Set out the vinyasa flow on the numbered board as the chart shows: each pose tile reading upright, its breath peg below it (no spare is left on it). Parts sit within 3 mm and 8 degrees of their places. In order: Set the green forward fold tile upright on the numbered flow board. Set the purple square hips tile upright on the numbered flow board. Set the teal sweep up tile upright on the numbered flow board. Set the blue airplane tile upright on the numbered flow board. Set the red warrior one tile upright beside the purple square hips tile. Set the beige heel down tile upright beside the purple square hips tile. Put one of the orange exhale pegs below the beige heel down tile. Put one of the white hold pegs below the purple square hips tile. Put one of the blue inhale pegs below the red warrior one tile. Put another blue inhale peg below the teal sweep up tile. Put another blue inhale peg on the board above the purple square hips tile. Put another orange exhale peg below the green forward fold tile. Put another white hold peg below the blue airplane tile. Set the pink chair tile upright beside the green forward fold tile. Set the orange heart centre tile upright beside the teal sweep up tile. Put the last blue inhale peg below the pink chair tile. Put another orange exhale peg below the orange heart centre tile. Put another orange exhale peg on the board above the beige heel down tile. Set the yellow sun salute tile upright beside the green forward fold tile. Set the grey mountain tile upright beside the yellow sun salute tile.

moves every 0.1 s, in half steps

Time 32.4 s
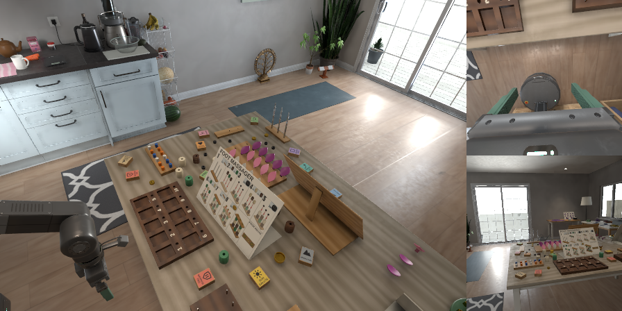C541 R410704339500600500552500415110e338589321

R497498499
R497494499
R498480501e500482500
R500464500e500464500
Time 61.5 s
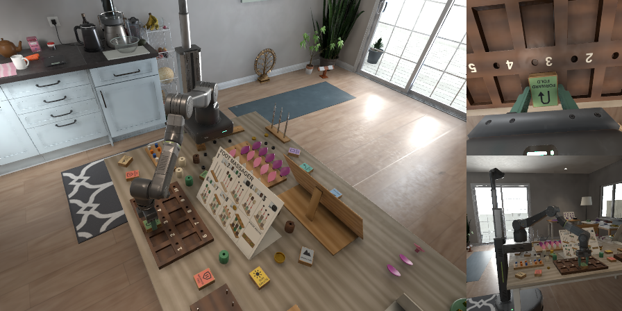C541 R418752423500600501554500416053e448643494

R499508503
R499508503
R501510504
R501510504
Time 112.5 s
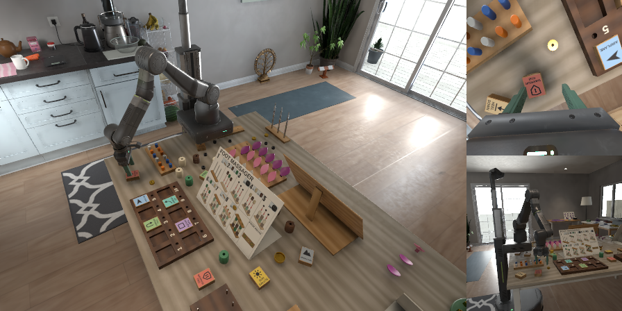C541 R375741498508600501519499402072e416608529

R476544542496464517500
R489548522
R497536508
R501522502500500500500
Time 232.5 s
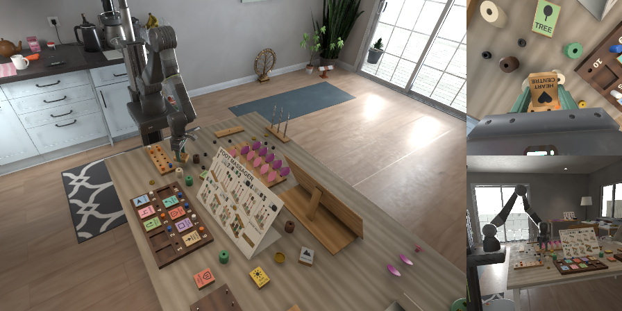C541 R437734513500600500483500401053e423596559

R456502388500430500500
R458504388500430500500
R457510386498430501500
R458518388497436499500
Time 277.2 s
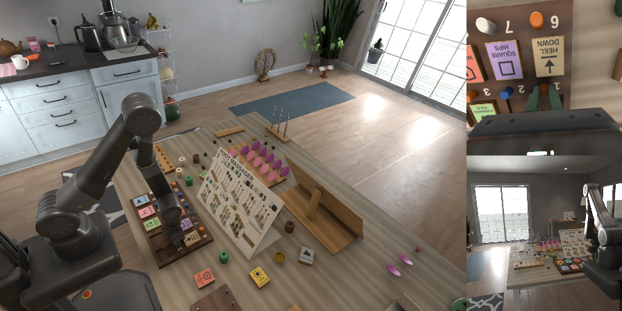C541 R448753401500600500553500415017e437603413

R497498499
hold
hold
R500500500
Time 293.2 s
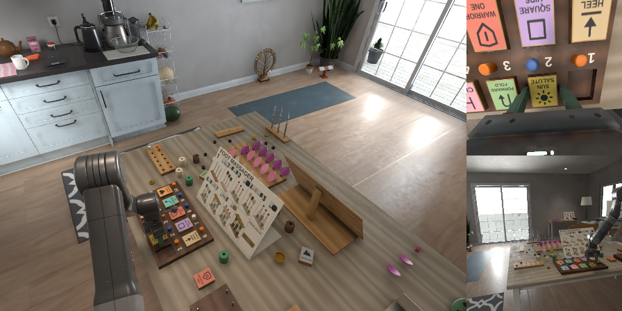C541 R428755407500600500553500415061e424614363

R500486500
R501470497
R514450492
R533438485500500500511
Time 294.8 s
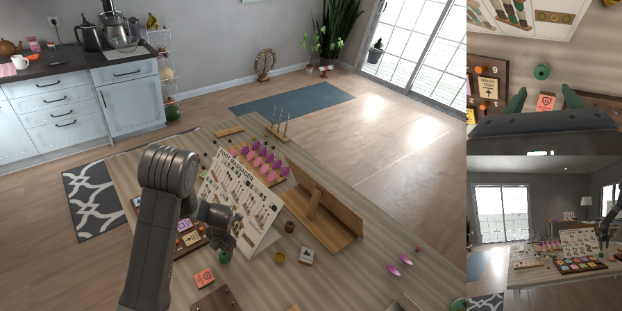C541 R499738380500600500575500434072e472597348

R626498469500482500500
R626498475500482500500
R628500481501484497500
R629498487501484497500
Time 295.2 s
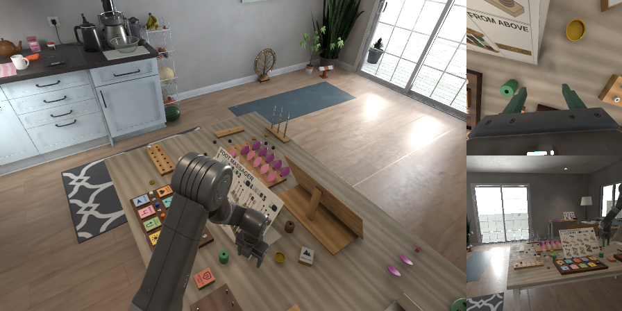C541 R526738375499600500583501444072e489600344

R628498496499482498500
R629498504499482498500
R627500516499484498500
R623500528500484500500
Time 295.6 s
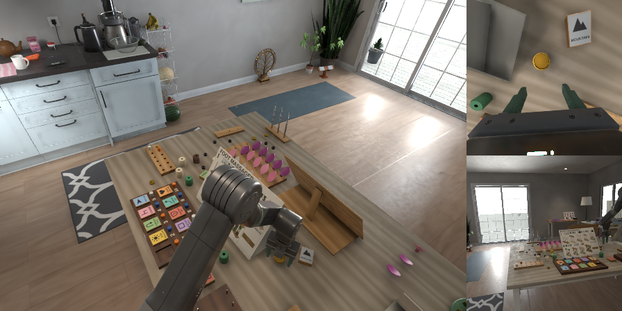C541 R554738376500600500589500455072e504609342

R620502540500484500500
R614506549501486497500
R599522549501490497500
R580540539
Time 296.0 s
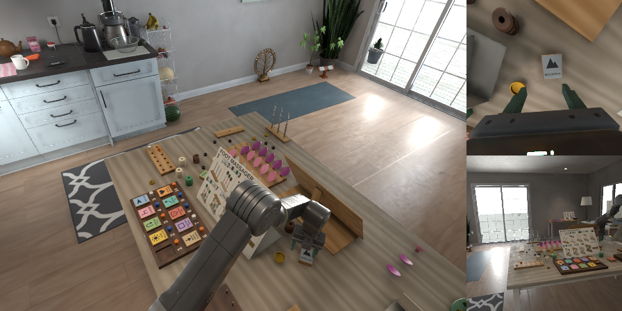C541 R578740386500600500593500464072e517625346

R550550523
R519548510
R501532502
R498516501
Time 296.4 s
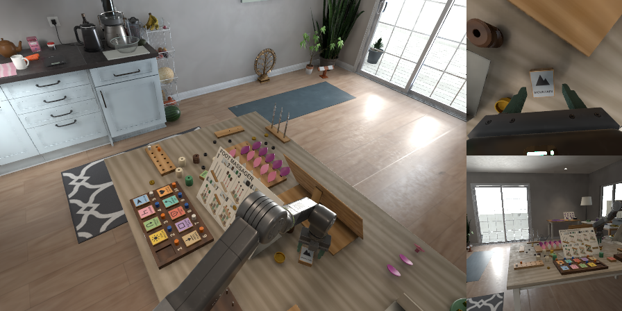C541 R585750389500600500593500465072e522636349

R497506499
hold
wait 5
R497498499
hold
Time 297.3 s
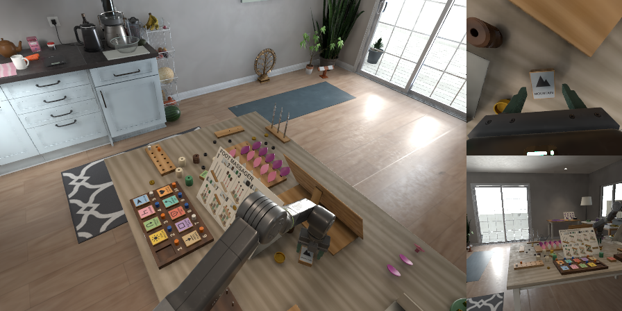C541 R585751389500600500593500464072e522637349

R497498499500498500500
hold
R499500498500500500494
R498512501
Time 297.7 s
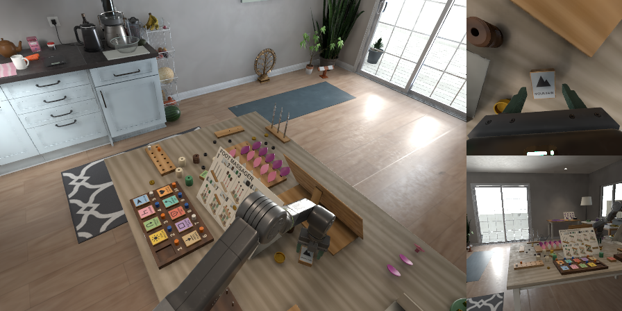C541 R585751389500600500594500465072e522637349

R497526503500502500500
R497530503
R498522501
R499512498
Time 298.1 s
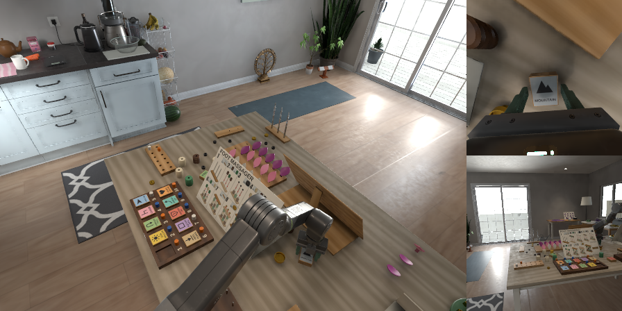C541 R584757390500600500593500464066e522641351

hold
hold
R499496498500500500476
hold
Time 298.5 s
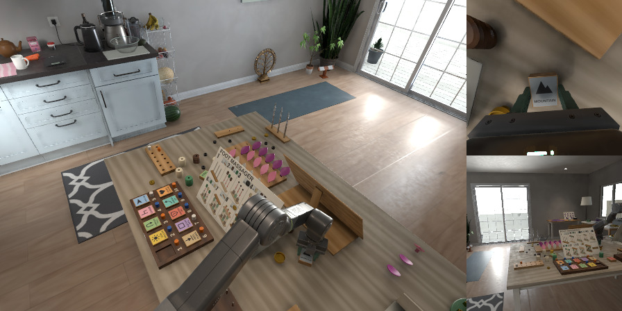C541 R585757390500600500593500464053e523641351

hold
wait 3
R497480499
R497456497
R490426491
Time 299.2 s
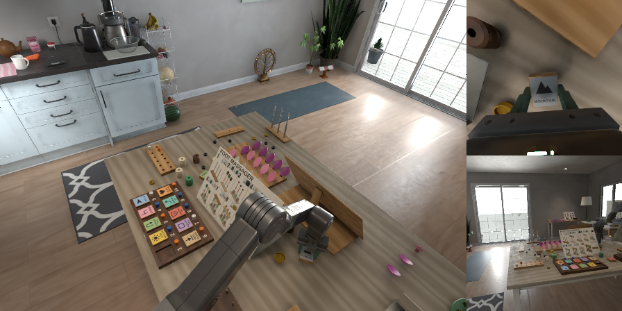C541 R584751389500600500593500464053e522638350

R478410483500496500500
R452414467500486500500
R429432451500474500500
R409458439500458500500
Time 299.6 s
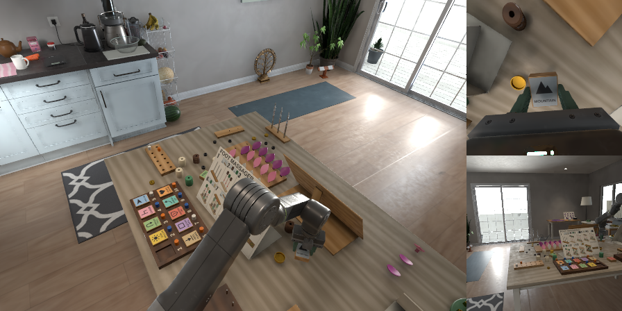C541 R573735382501600500597499478053e514619344

R397482436501442502500
R387496444499436503500
R381498455498434501500
R378498469500434500500
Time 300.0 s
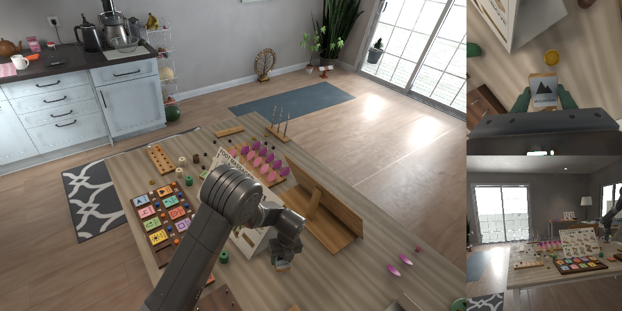C541 R548734371500600500597500525053e502604339

R376498481500434500500
R375498490500434500500
R374498497498434501500
R375498505498434501500
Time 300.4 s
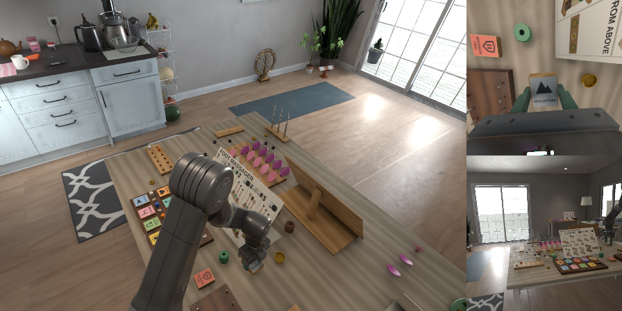C541 R522734370501600500573500568053e487596340

R375498511501434502500
R376498517501434502500
R377498521501434502500
R377500526501434502500
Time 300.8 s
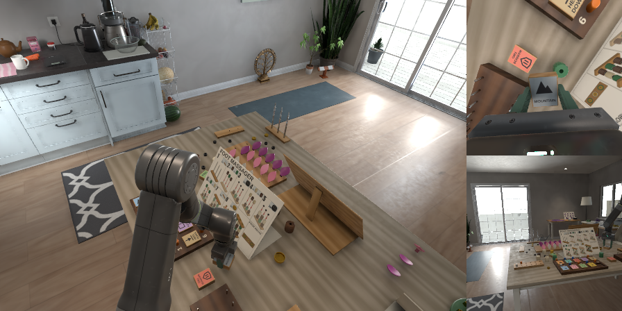C541 R495734374500600500532500595053e471592342

R377498528500434500500
R379498531500434500500
R380498533501434502500
R380502535501434502500
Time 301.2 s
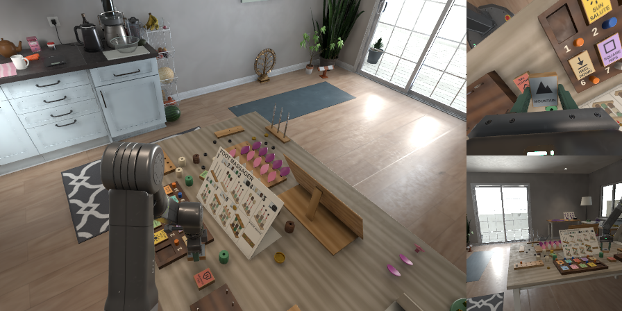C541 R469734381501600500483500599053e454592345

R380506535501436502500
R379512538501446502500
R385520535501460502500
R406534529501476502500
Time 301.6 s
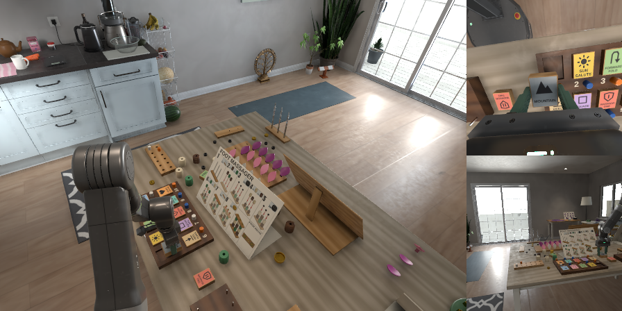C541 R444738388500600500449500586053e438595348

R433546520501490502500
R466546512
R489538504500500500500
R500524500
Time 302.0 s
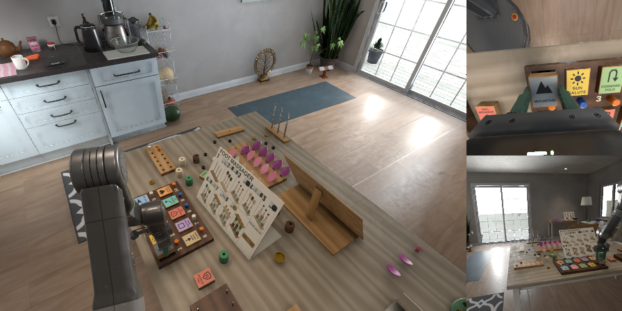C541 R438747390500600500446500584053e430602354

R502514499
hold
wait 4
R502498499
hold
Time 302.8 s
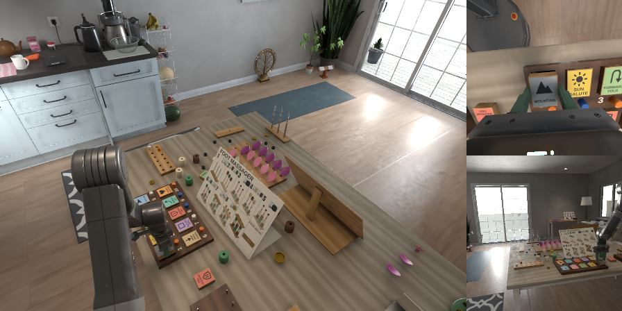C541 R438748390500600500447500585053e430604355

hold
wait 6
R502502499
R502506499
R502508499
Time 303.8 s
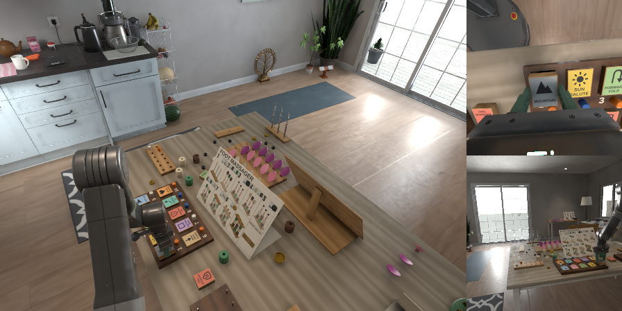C541 R438749390500600500447500585053e430604356

R502510499
R502510499
R501510497
R501510497
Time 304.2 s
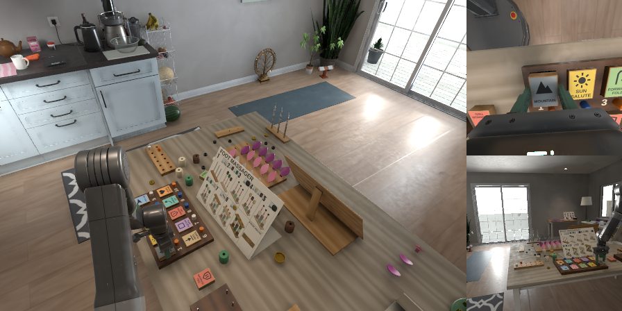C541 R438752390500600500447500585053e430606358

R501510497
R500510500
R502498499
hold
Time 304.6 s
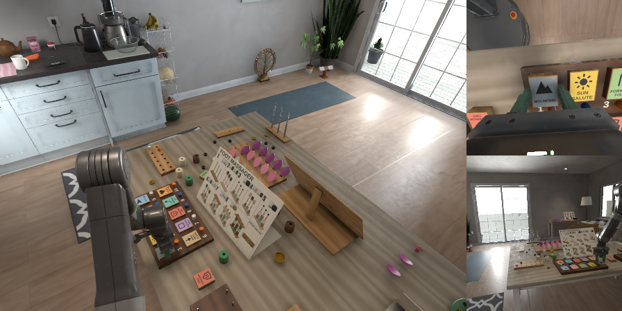C541 R438752390500600500446500584053e430607359

hold
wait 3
R500496500
R500492500
R501490497
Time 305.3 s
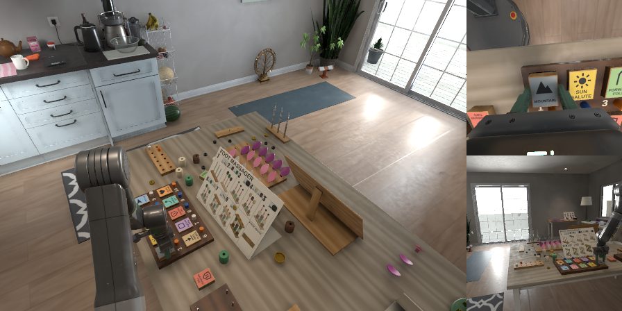C541 R438752390500600500447500585053e430607358

R500494496
hold
R499504498
R499508498
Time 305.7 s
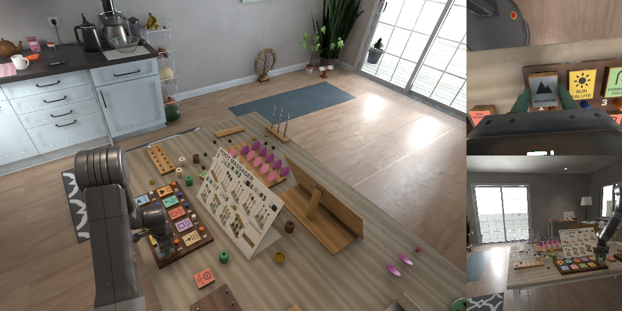C541 R438751390500600500447500585053e430606358

R499510498
R500510500
R500510500
R501510497
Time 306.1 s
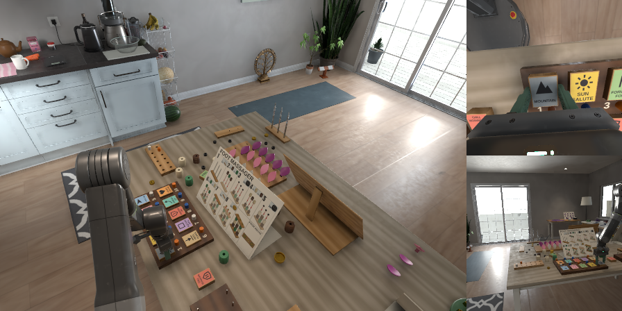C541 R438754390500600500447500585053e429608359

R501510497
R501510497
hold
R502498499
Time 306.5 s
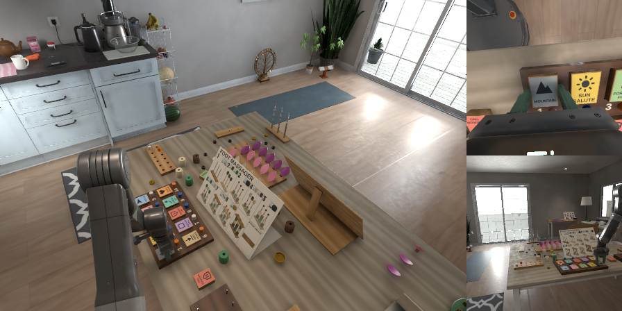C541 R438755390500600500447500585053e429609360

hold
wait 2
R499498498
hold
R499500498501500502510
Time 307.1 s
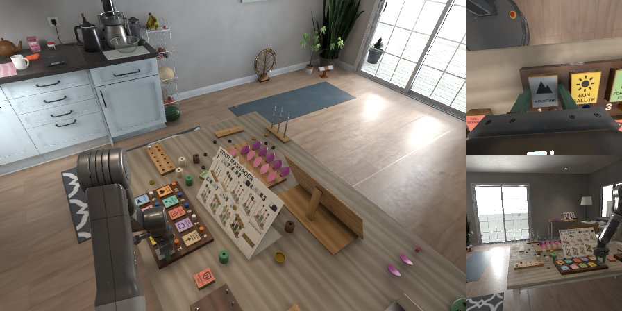C541 R438755390500600500447500585053e429609360

R501500497501500502508
hold
hold
hold
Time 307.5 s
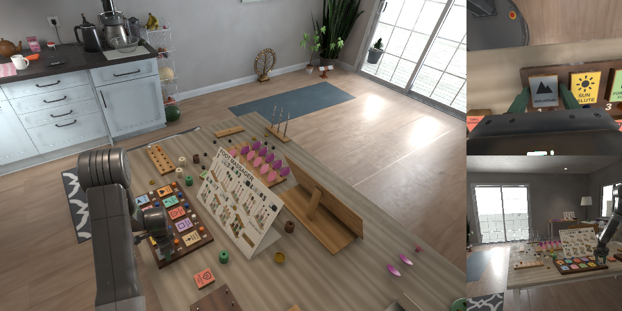C541 R438755390500600500447500585061e429609360

hold
R501494497
R501478497
R500456500
R500430500
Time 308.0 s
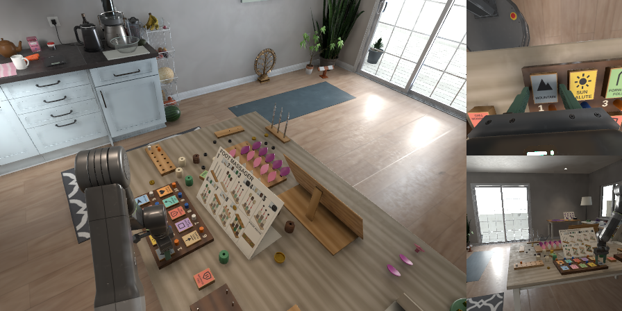C541 R438750390500600500447500585061e430605357

R500408500500500500539
R501392497
R501396497
R501418497
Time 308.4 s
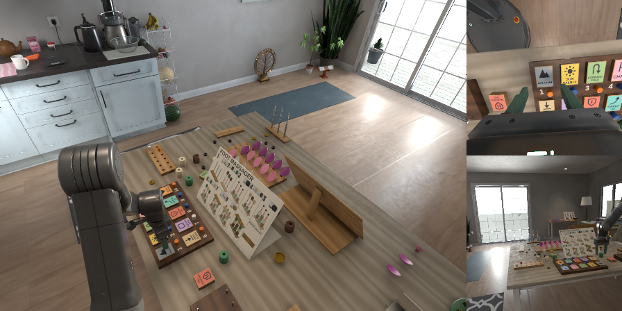C541 R438729390500600501447499585077e434591342

R500448500
R500476500
hold
hold
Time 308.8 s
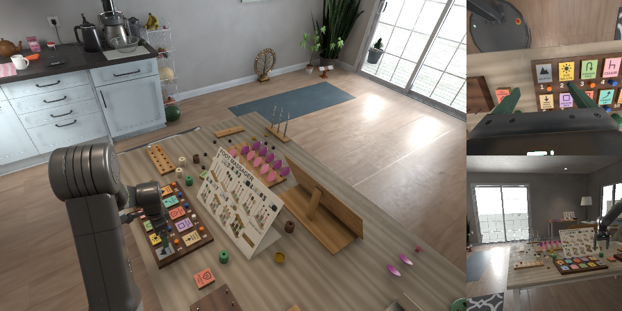C541 R438722390500600500447500585100e435588337

hold
hold
hold
hold
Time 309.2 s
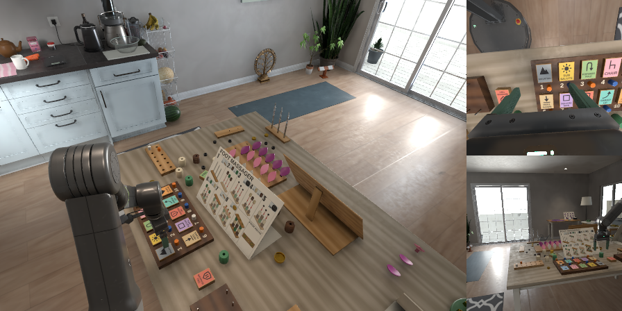C541 R438722390500600500447500585100e435588337

hold
hold
hold
hold
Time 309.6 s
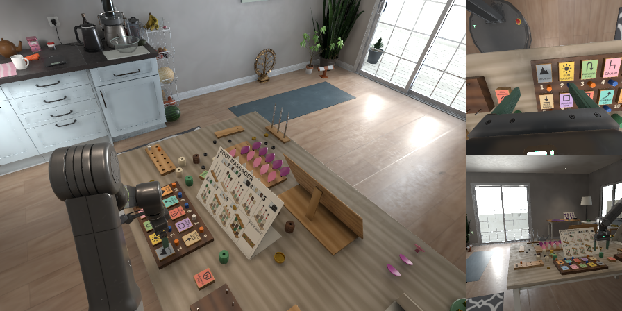C541 R438722390500600500447500585100e435588337

done
